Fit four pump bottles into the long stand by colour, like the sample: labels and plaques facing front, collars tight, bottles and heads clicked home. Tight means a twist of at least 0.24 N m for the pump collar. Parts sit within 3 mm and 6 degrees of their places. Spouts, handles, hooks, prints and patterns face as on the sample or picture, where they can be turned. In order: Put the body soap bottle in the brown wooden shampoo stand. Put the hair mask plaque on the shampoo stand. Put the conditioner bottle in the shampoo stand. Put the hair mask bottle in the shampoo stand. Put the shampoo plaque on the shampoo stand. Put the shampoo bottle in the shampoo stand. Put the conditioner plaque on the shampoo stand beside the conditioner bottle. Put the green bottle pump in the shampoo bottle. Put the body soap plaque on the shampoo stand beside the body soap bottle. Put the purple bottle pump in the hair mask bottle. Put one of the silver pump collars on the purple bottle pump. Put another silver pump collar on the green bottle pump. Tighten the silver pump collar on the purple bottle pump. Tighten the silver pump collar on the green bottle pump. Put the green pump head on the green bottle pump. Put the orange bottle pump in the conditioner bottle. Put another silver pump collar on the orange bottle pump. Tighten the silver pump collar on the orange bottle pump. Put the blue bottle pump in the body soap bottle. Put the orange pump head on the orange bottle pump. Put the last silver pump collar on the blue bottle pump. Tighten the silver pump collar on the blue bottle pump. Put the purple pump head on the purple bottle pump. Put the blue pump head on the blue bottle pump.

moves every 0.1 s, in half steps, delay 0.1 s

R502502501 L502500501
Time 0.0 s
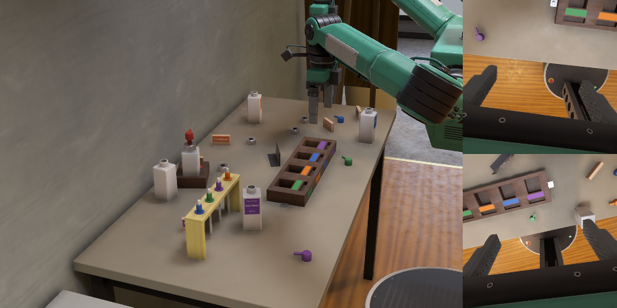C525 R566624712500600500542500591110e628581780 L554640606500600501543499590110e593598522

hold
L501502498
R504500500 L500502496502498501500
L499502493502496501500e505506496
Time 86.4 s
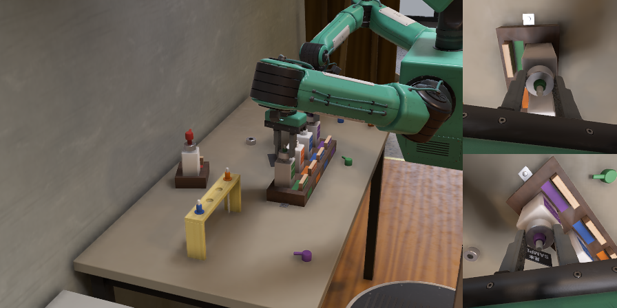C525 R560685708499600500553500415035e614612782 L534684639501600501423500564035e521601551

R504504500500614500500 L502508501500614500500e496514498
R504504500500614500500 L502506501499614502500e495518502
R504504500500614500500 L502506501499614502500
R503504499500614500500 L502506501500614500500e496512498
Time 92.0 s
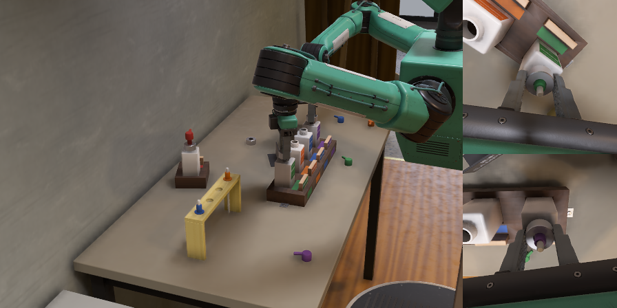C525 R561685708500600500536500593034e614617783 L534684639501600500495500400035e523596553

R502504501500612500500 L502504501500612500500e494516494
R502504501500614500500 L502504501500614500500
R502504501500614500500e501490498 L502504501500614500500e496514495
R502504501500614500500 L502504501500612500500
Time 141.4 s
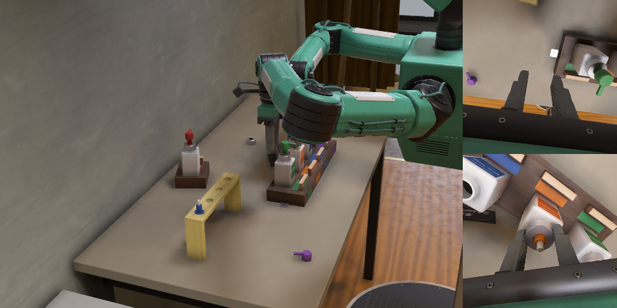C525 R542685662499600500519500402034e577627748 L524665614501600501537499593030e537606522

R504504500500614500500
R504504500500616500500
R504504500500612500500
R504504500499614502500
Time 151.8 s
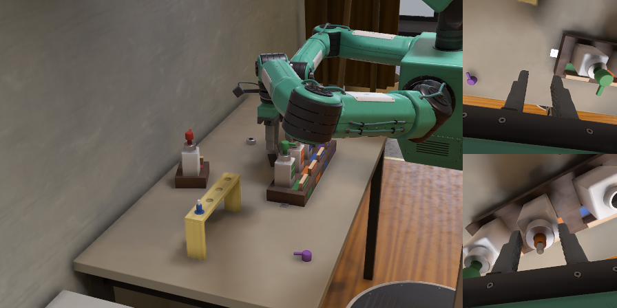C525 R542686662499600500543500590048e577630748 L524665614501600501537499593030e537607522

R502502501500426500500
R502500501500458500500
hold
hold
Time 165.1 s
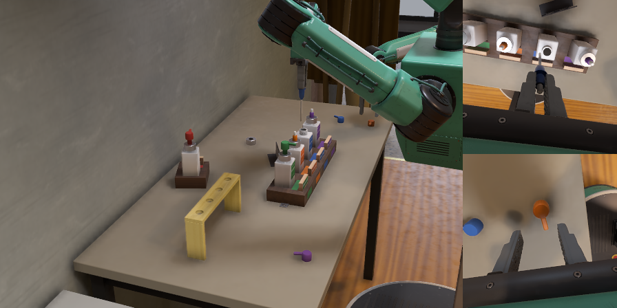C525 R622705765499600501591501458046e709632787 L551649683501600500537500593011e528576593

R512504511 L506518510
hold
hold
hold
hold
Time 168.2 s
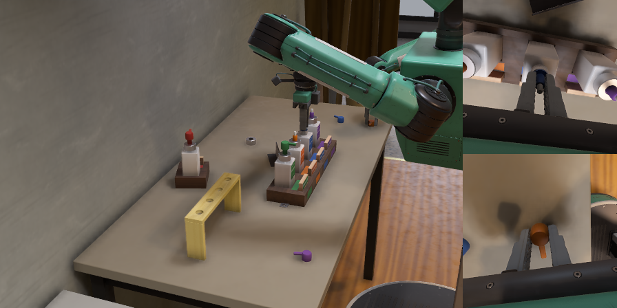C525 R624715767500600501593501462023e710632786 L553683685501600500537499593011e523590606

R497474496500498500500
R486440483500492500500
R475414466500486500500 L502498496
R458398448501478498500 L501490498
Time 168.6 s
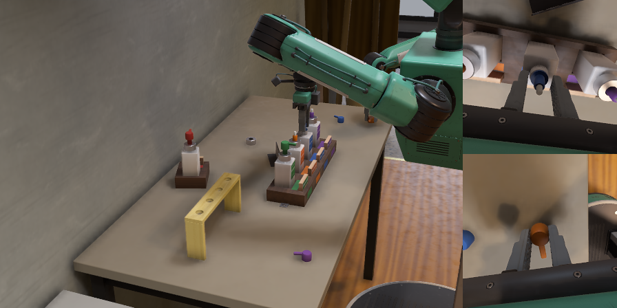C525 R623709766500600501594501465023e710631786 L553683685501600500537499593030e522590606

R446394436501472498500 L501480498
R437394427500468500500 L499460497
R435398422500466500500 L500442496
R432402415500464500500e356488535 L497430485e511468467
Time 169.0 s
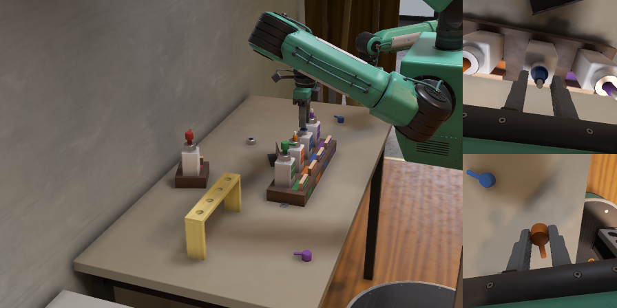C525 R610684752499600501599501485023e689634794 L553677685501600500537499593030e523586603

R430410414500462500500e343474524 L490432472e510468453
R425422407500460500500e332468511 L483446452e505476437
R423440399498458499500e323470495 L475466432e499488422
R418462392500456500500e320474480 L467486414e495500404
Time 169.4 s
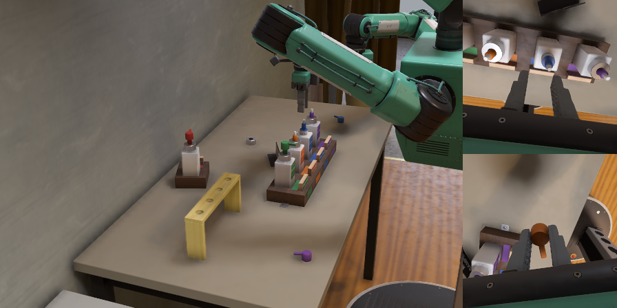C525 R597668736499600501600501509023e664629798 L551665680501600501537499593030e525582595

R417484389500456500500e328482464 L462500402e495512395
R418496387500454500500e334488449 L462506398e499518388
R421500389499454502500e349492439 L463508396e504522388
R423502390499454502500e364494428 L462508398e511526388
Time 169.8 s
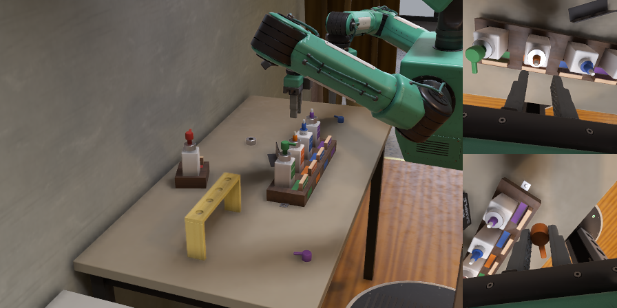C525 R579663713500600501591500541023e627625790 L543663661501600501537499593030e524583573

R423504390499454502500e371496419 L460508397e516530386
R423510390500454500500e383502414 L460508397e523536387
R425514391499454502500e395506409 L460506397e530540391
R427522395499454502500e406510408 L463506400e536542396
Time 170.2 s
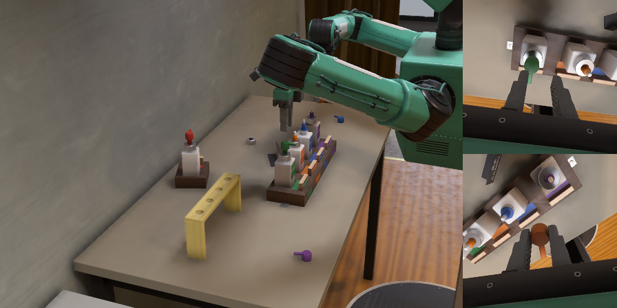C525 R560664688500600501569499572023e594624769 L533665637501600501537499593030e529592542

R430528398499456502500e418512408 L466504404e538544405
R438530409499460502500 L471504419e535540423
R449528427499466502500 L477504437e530534441
R463520450499476502500 L485502460
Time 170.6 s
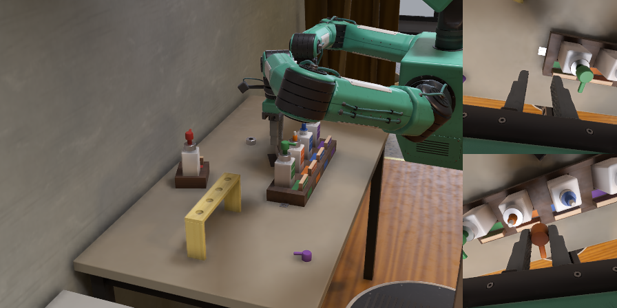C525 R546669667500600501544500590023e579627750 L525665618500600501537499593030e537601524

R480512473499488502500 L492500477
R492506489499494502500 L498500492
hold
hold
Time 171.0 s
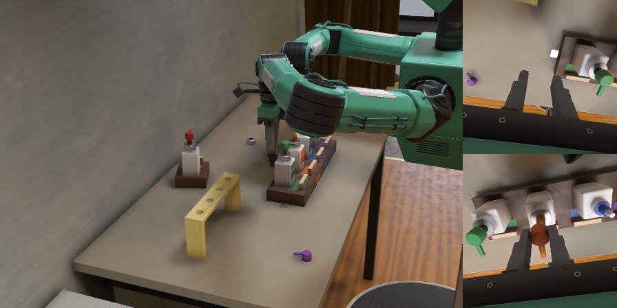C525 R542671661499600500535500593023e576628747 L523665613500600501537499593030e538603522

hold
R504500502
hold
R504500505 L505500503
R504500505 L504500505
hold
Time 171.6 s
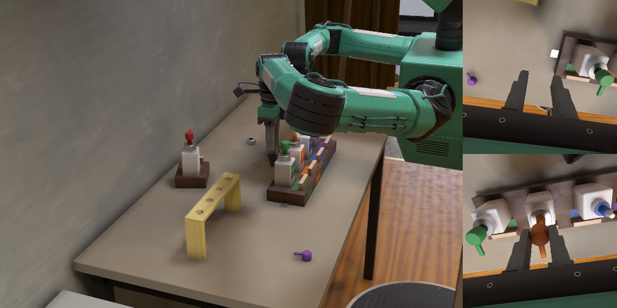C525 R542671661499600500535500594023e576628747 L524665614500600501537499593030e538603522

hold
hold
R504510502
R504516502
R504518502498502499500
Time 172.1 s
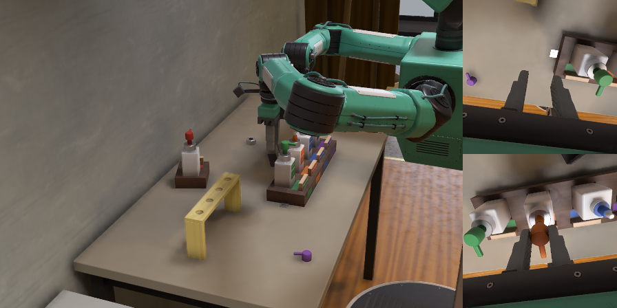C525 R542673662499600500535500594023e577628747 L524665614500600501537499593030e538603522

R502518501
R502516501500500500500
R503516499
R503518499
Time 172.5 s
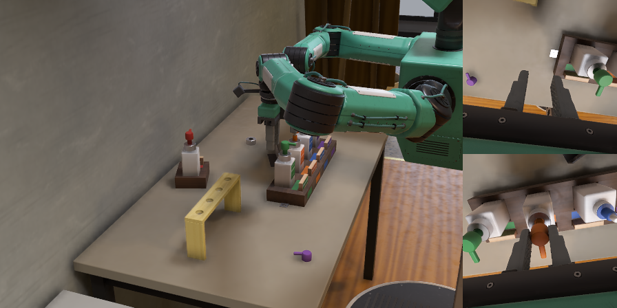C525 R542675662500600500536501593023e577630748 L524665614500600501537499593030e538603522

R502526501
R502530501
R501534503
R501546503
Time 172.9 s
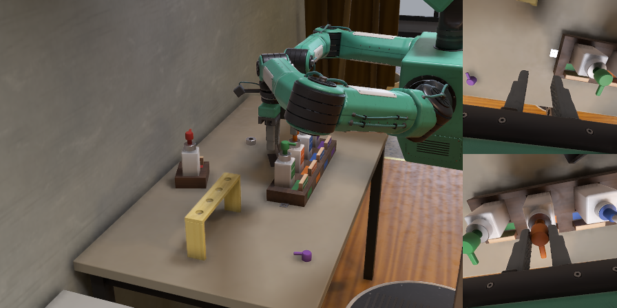C525 R542676662499600500536501593023e577631748 L524665614500600501537499593030e538603522

R504558502
R502556501
hold
hold
R504528502
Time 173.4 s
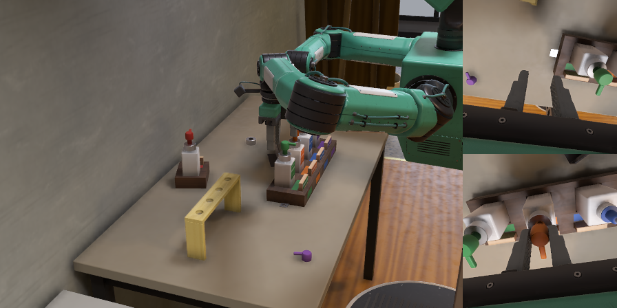C525 R542678662498600499536501593023e577632748 L524665614500600501537499593030e538603522

R504510502
R504502502
R504498502
hold
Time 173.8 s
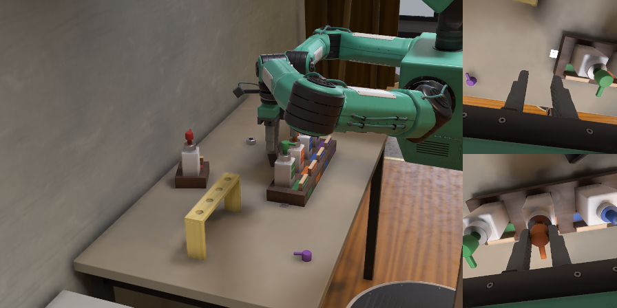C525 R542678662499600499536501593023e577632748 L524666614500600501537499593030e538603522

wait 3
R504502502
R504506502
hold
R504506502500500500518
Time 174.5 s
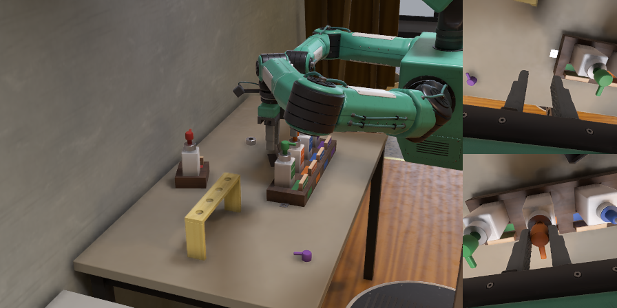C525 R542678662499600500536501593023e577632748 L524665614500600501537499593030e538603522

hold
hold
R502502501
hold
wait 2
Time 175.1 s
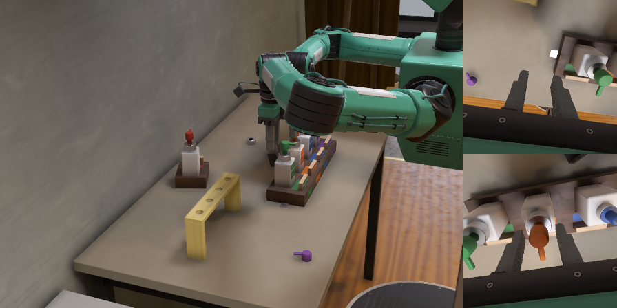C525 R542678662499600500536501593041e577632748 L524665614500600501537499593030e538603522

hold
R503500499
R503490499
R502474501
R499450506
R497432514
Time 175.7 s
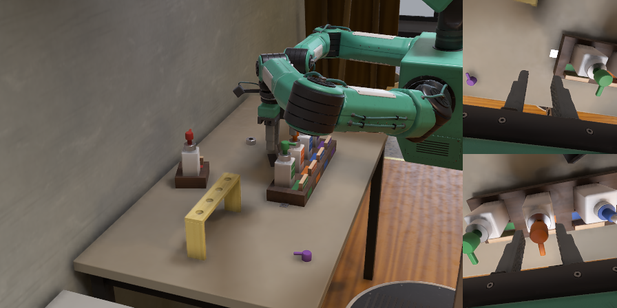C525 R542675662499600500536501593041e577631748 L524665614500600501537499593030e538603522

R488438535
R476454557
R464474583
R456494601500500500516
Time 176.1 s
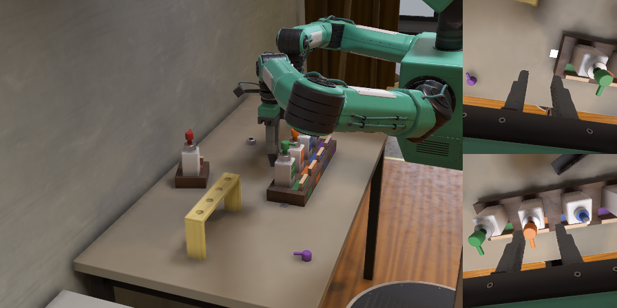C525 R537662673499600500536501593041e581624754 L524665614500600501537499593030e538603522

R453516611
R451536615
R453560608
R456576601502500501500
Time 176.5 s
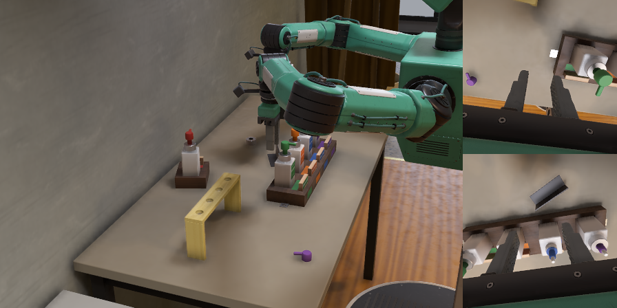C525 R528667694500600500536501593057e587627762 L524665614500600501537499593030e538603522

R460588594
R462592586
R462598586
R463594585
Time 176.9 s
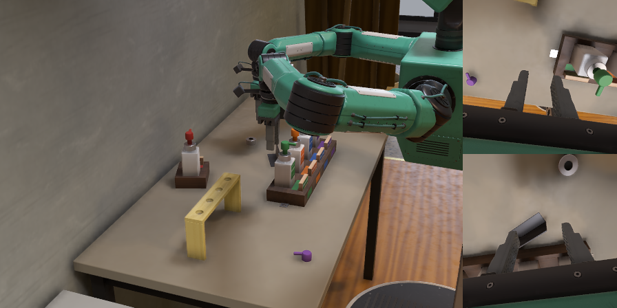C525 R519686714500600500536500593057e593636769 L524665614500600501537499593030e538603522

R466590579
R470580572
R478560554
R486538534
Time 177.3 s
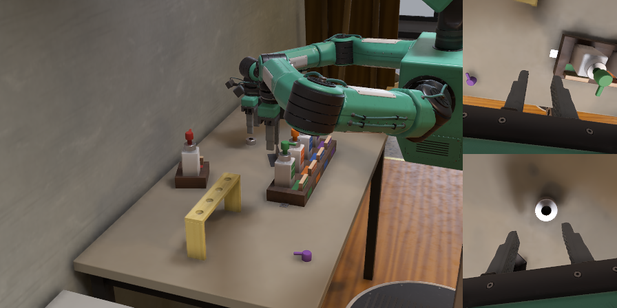C525 R512704730500600500536500593057e596644770 L524665614500600501537499593030e538603522

R495516513
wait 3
R501500498
hold
R500500496
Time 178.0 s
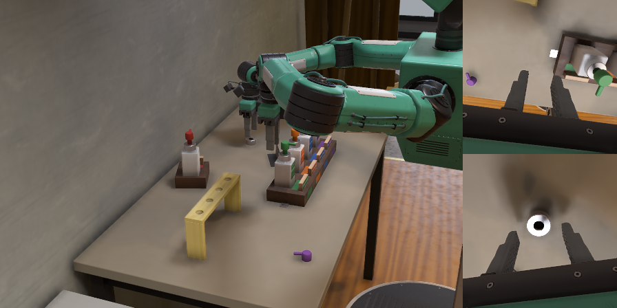C525 R511707733500600500535500593057e596646770 L524665614500600501537499593030e538603522

hold
hold
hold
R502510501
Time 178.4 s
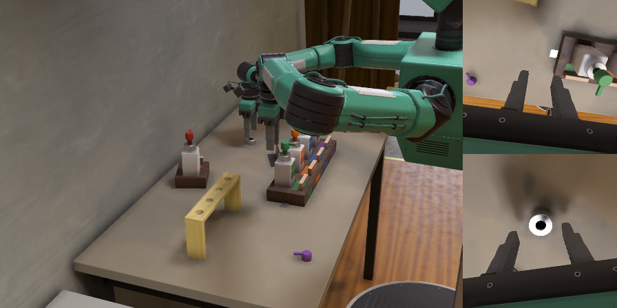C525 R511707732500600500536500593057e596646770 L524665614500600501537499593030e538603522

R501520503
R502534501
R502542501
R503536499
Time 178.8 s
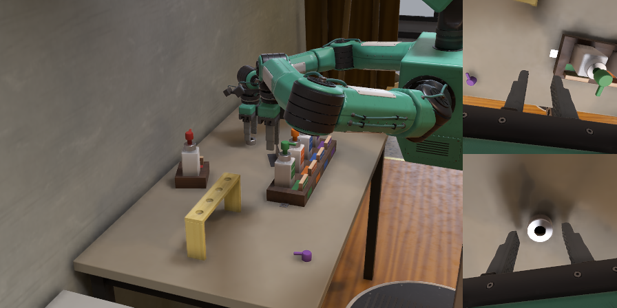C525 R511712733500600500536500593057e596648770 L524665614500600501537499593030e538603522

R503524499500500500460
R503512499500500500460
R502506501500500500460
R502502501500500500465
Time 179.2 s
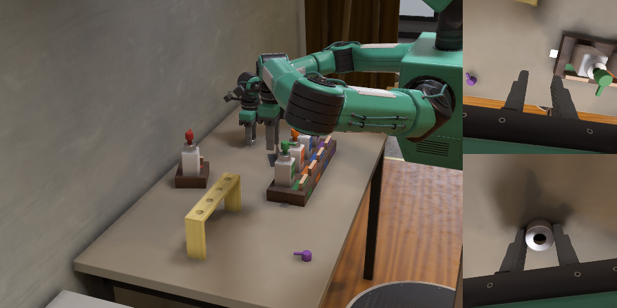C525 R511716733500600500536500593034e596651769 L524665614500600501537499593030e538603522

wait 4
R502494501
R504482497
R511460488500496500500
R522440476500490500500
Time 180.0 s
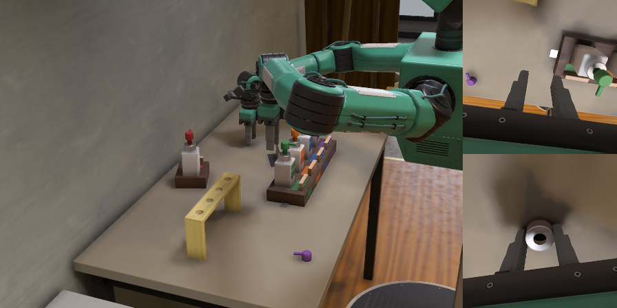C525 R511714733500600500536500593034e596650769 L524665614500600501537499593030e538603522

R539420457500480500500
R553404440500470500500
R562398427500466500500
R566398424500464500500
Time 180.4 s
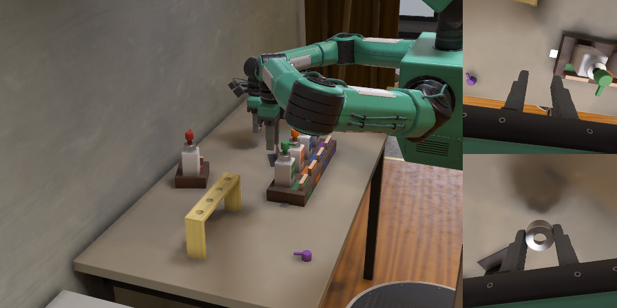C525 R519696722499600501519499598034e598640773 L524665614500600501537499593030e538603522

R571400420499462497500
R573408417499462497500e492448493 Le499500502
R576420409499458497500
R580436407501456498500
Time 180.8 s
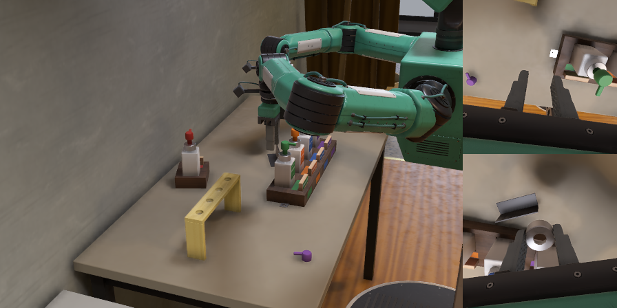C525 R532677708499600501496499600034e597632773 L524665614500600501537499593030e538603522

R578468410500458500500
R570500422498464499500
R551518444499472497500
R531520464499482497500
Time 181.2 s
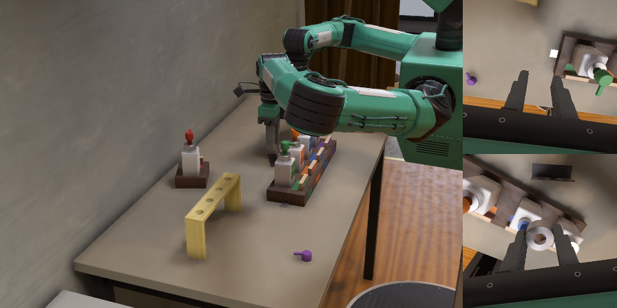C525 R547669690499600501467499594034e593628769 L524665614500600501537499593030e538603522

R517514482
hold
hold
hold
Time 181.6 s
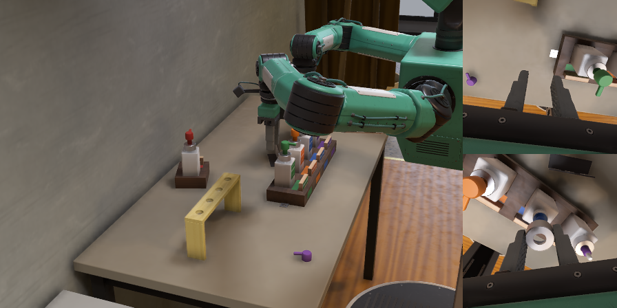C525 R551672685500600500460500592034e591630767 L524665614500600501537499593030e538603522

hold
hold
R504502502
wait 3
R502510501
R502518501499500502500
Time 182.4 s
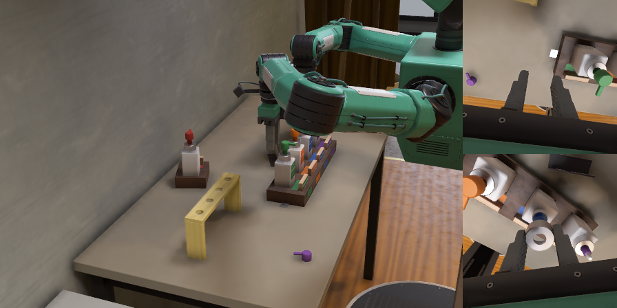C525 R551672685500600500460500592034e592630767 L524665614500600501537499593030e538603522

R502524501
R503528499
R503530499
R502528501
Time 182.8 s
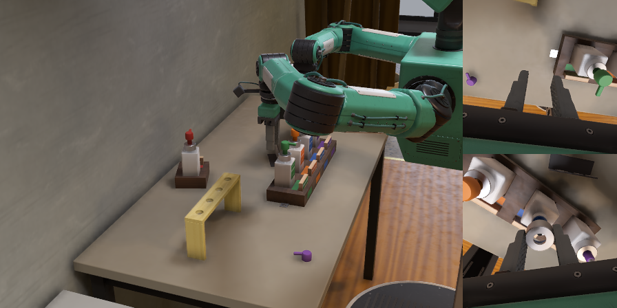C525 R551677685500600500460500591034e592632768 L524665614500600501537499593030e538603522

R502524501
R502520501
R502518501
R503516499
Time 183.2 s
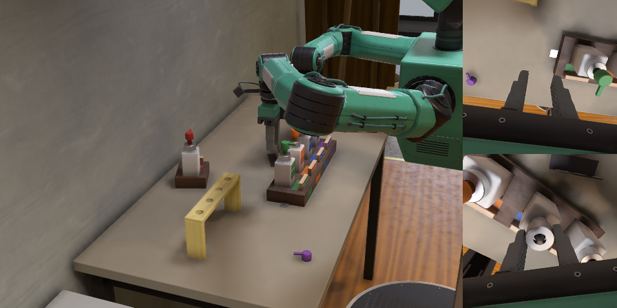C525 R551682685500600500460500591034e592635768 L524665614500600501537499593030e538603522

R503514499
R502512501
R502512501
R502512501
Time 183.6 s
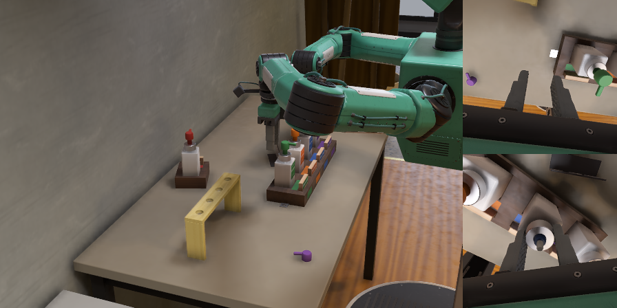C525 R551684685500600500460500591034e592637768 L524665614500600501537499593030e538603522

R502514501
hold
hold
R502514501500522500500
R502514501500548500500
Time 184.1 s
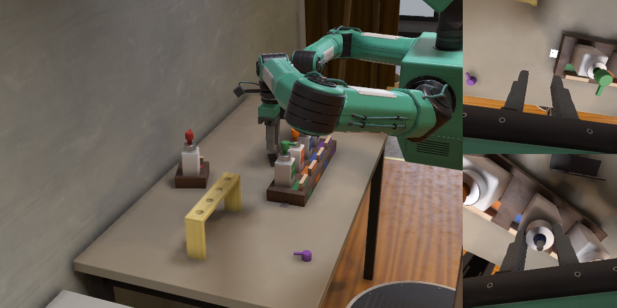C525 R551684685499600500460500591034e592637768 L524665614500600501537499593030e538603522

R502514501500578500500
R502512501500600500500
R502512501500610500500
R502512501500614500500
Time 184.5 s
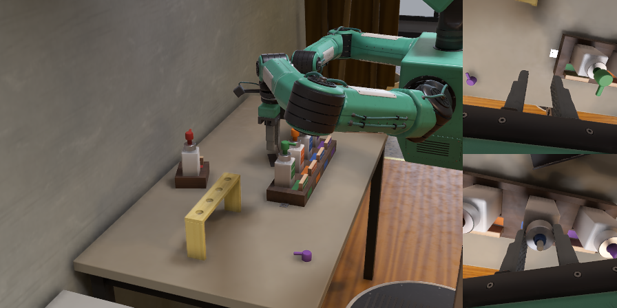C525 R551684685499600500519500598034e592638768 L524665614500600501537499593030e538603522

R502512501500612500500
R502512501500612500500
R502512501500614500500
R502510501500614500500e503502504
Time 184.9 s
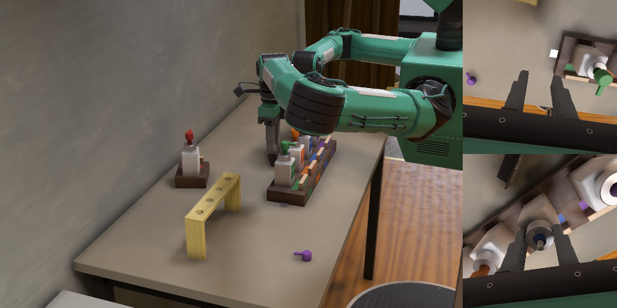C525 R551684685499600500578501562034e592638768 L524665614500600501537499593030e538603522

R502510501500612500500
R502510501499612502500
R502510501499614502500
R502510501499614502500
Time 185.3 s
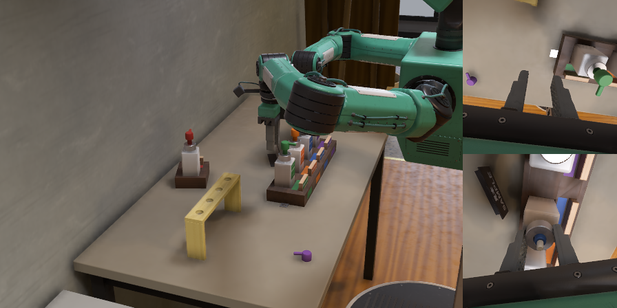C525 R551684685499600500597501476034e592639768 L524665614500600501537499593030e538603522

R502510501499612502500
R502508501499612502500
R502508501499612502500
R502508501500614500500
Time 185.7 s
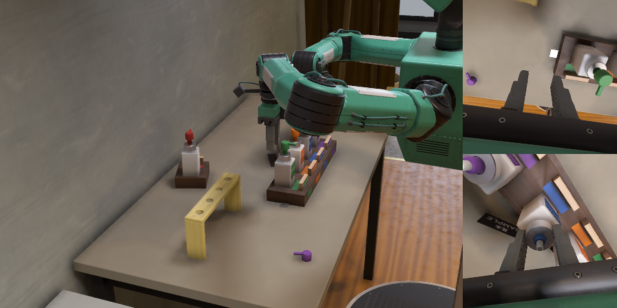C525 R551684685499600500550500413034e592640768 L524665614500600501537499593030e538603522

R502508501500614500500
R502508501500612500500
R502508501500612500500
R503506499500614500500
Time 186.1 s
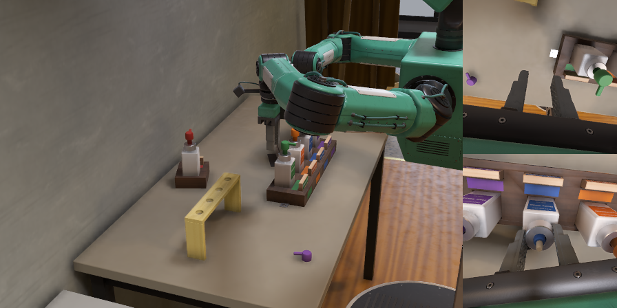C525 R551685685499600500481500402034e592641768 L524665614500600501537499593030e538603522

R503506499500614500500
R503506499500612500500
R503506499500612500500
R503506499499608502500
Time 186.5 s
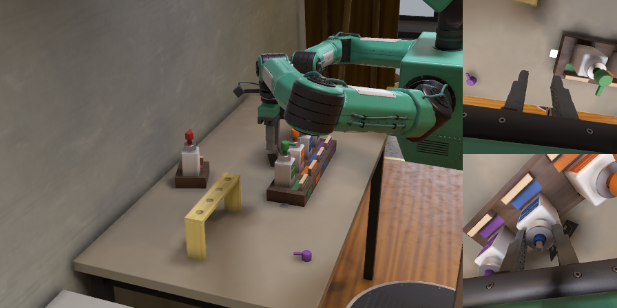C525 R551685685499600500416500446034e592642767 L524665614500600501537499593030e538603522

R503506499499590502500
R503504499500566500500
R503504499500538500500
hold
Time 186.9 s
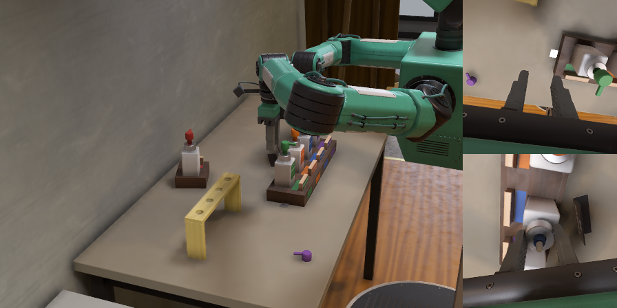C525 R551685685500600501401499511034e592644767 L524665614500600501537499593030e538603522

hold
hold
R503504499500500500514
R503502499
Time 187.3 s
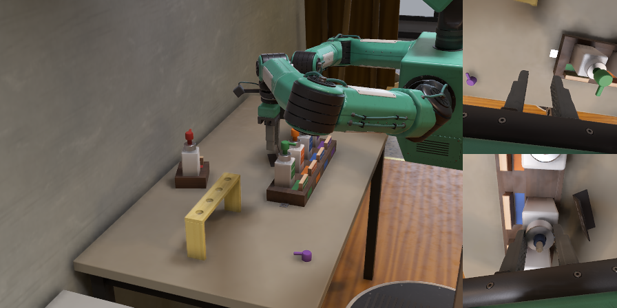C525 R551685685499600501401499514034e592644767 L524665614500600501537499593030e538603522

hold
R502500501499496502500
R502500501500472500500
R502500501500442500500e501490503
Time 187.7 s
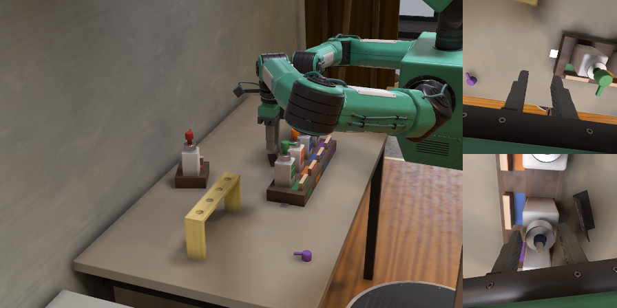C525 R551685685499600500401499510048e592644767 L524665614500600501537499593030e538603522

R501502498500414500500
R503502499500396500500
R502502501500388500500
R502500501500386500500
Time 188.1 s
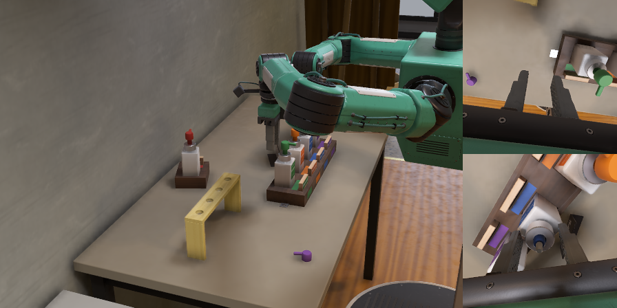C525 R551685685499600500421500439048e592642767 L524665614500600501537499593030e538603522

R502502501502386501500
R503502499501386503500
R503500499500386500500
R502500501500386500500
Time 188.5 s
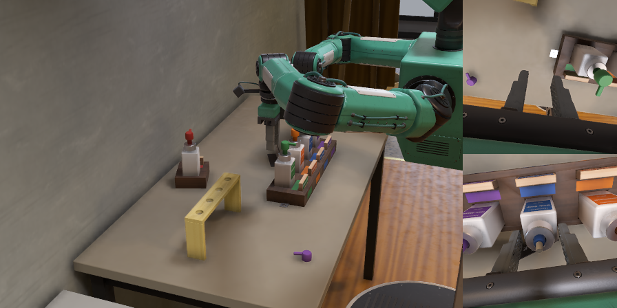C525 R551685685499600500492500400048e592641767 L524665614500600501537499593030e538603522

R500502500500386500500e501488503
R502502501500386500500
R503500499500386500500
R503500499500384500500
